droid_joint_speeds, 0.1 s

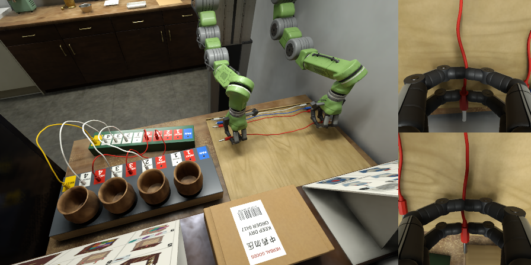R joints -1 24 43 39 50 -133 40, 627 -188 910, 1 2 -100, 99 16 2, 0, tips 19 -5 129, 18 5 129, -18 11 128, -18 -11 128. L joints 1 23 45 38 49 -132 44, 626 204 910, 1 -1 -100, -100 6 -1, 0, tips 18 5 129, 18 -5 129, -18 -11 129, -18 10 128. Torso joints 714. Base. Camera 1121 -402 1544, -66 9 -75, 18 98 -4

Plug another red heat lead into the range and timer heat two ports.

[0.00, -0.52, 0.80, 0.10, 0.53, -0.15, 0.71, 1.00, 0.000, 0.000, 0.000, 0.000, 0.000, 0.000, 0.000, 0.000, 0.000, 0.000, 0.000, 0.000, -0.02, 0.05, 0.18, 0.04, 0.47, -0.11, 0.46, 1.00, 0.000, 0.000, 0.000, 0.000, 0.000, 0.000, 0.000, 0.000, 0.000, 0.000, 0.000, 0.000, -0.002, 0.000, 0.000, 0.00]
